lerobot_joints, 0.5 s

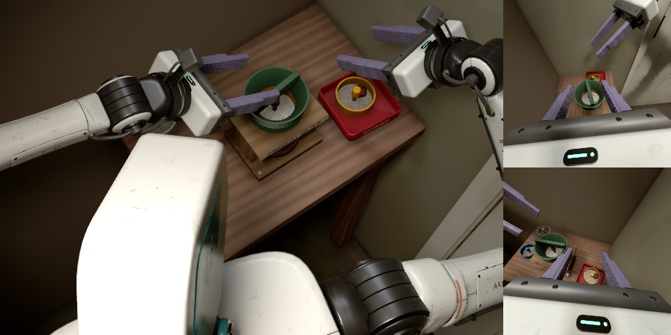R joints -10 62 44 119 -94 81 -10, 456 -422 1075, 70 30 -65, 39 -92 0, 70. L joints 108 7 -103 93 -87 24 17, 459 -236 1083, 21 -80 -56, -97 -25 0, 70. Torso joints 366. Base. Camera -73 -21 2045, 37 -15 -92, -36 -93 0
{"right_j1.pos": -10.2, "right_j2.pos": 62.1, "right_j3.pos": 43.6, "right_j4.pos": 118.5, "right_j5.pos": -93.7, "right_j6.pos": 80.8, "right_j7.pos": -9.9, "right_grip.pos": 55, "left_j1.pos": 107.7, "left_j2.pos": 7.2, "left_j3.pos": -102.8, "left_j4.pos": 93.1, "left_j5.pos": -86.8, "left_j6.pos": 24.1, "left_j7.pos": 16.7, "left_grip.pos": 54, "t1.pos": 365.7, "forward.pos": 0.0, "left.pos": 0.0, "turn_left.pos": 0.0}

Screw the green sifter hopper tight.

{"right_j1.pos": -10.2, "right_j2.pos": 62.1, "right_j3.pos": 43.6, "right_j4.pos": 118.6, "right_j5.pos": -93.7, "right_j6.pos": 80.8, "right_j7.pos": -9.9, "right_grip.pos": 55, "left_j1.pos": 108.7, "left_j2.pos": 9.4, "left_j3.pos": -101.4, "left_j4.pos": 94.9, "left_j5.pos": -84.9, "left_j6.pos": 25.7, "left_j7.pos": 15.3, "left_grip.pos": 54, "t1.pos": 365.7, "forward.pos": 0.1, "left.pos": 0.1, "turn_left.pos": 0.0}
